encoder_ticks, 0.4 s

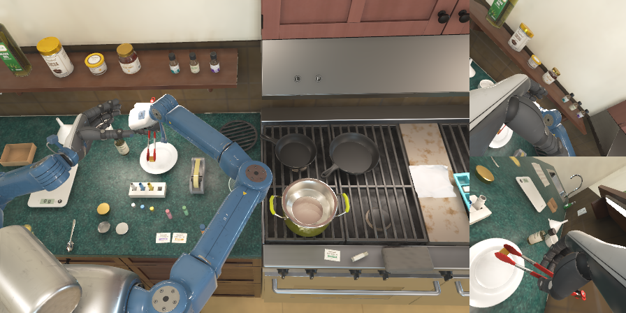R joints 76 30 -75 85 -95 54 135, 855 -10 122, 38 1 -92, 3 100 2, 23, tips 22 38 176, 34 83 178, 9 82 178, -14 59 81, -31 58 73. L joints 65 33 -49 139 23 -86 145, 653 -30 457, 47 -87 -17, -86 -49 13, 136, tips 21 15 175, 30 -148 177, 6 -149 178, -18 -150 173, -40 -147 146. Torso joints 426. Camera -91 -479 1393, 53 6 -84, 3 -100 -6
2918,2390,1190,3015,971,2659,3579,23,22,38,176,34,83,178,9,82,178,-14,59,81,-31,58,73,2791,2418,1490,3629,2315,1074,3698,136,21,15,175,30,-148,177,6,-149,178,-18,-150,173,-40,-147,146,426

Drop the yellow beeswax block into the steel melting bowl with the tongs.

2930,2396,1195,3032,978,2676,3596,8,23,50,174,33,77,176,9,78,176,-15,61,80,-30,58,73,2791,2418,1489,3628,2315,1074,3697,136,21,15,175,30,-148,177,6,-149,178,-18,-150,173,-40,-147,146,426
